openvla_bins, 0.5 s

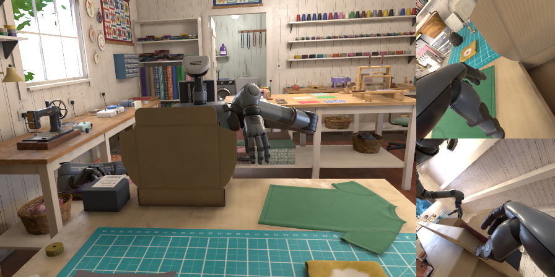R -419 172 1308, 87 36 -34, 23 -90 -36, 32, tips 17 23 124, 26 73 124, 6 72 124, -15 72 121. L 151 57 1104, 4 97 24, -12 -24 96, 96, tips 17 13 122, 29 -106 123, 6 -107 125, -18 -107 121. Base. Camera 470, -4 -97 -24

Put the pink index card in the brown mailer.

131 126 129 127 130 128 45 128 132 128 128 123 128 128 122 128 129 121 128 128 128 128 128 128 128 255 128 128 128 128 128 128 128 128 128 128 128 128 128 128 128
